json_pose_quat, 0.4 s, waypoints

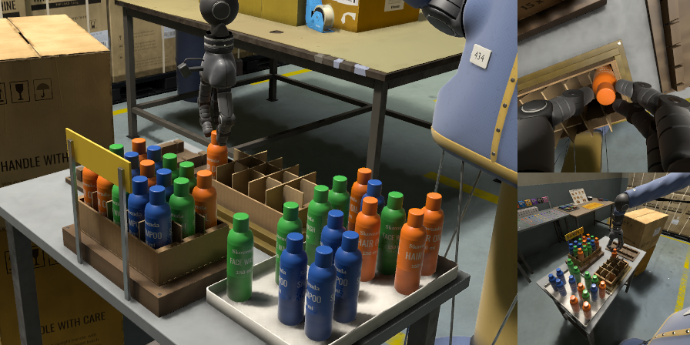R 708 -219 179, -1 -2 -100, -13 -99 2, 28, tips 0 -26 177, 15 25 178, -15 24 178. Base. Camera 1288 1063 706, -43 -81 -40, -89 46 3
{"arm": {"position": [0.708, -0.219, 0.179], "rotation": [0.010, 0.998, -0.063, -0.004], "gripper": 0.028, "thumb": [0.000, -0.026, 0.177], "index": [0.015, 0.025, 0.178], "middle": [-0.015, 0.024, 0.178]}, "base": [0.000, 0.000, 0.000]}

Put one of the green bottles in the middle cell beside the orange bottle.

{"arm": {"position": [0.712, -0.164, 0.205], "rotation": [-0.001, 0.997, -0.071, -0.001], "gripper": 0.030, "thumb": [0.000, -0.027, 0.177], "index": [0.015, 0.026, 0.178], "middle": [-0.015, 0.026, 0.178]}, "base": [0.000, 0.000, 0.001]}
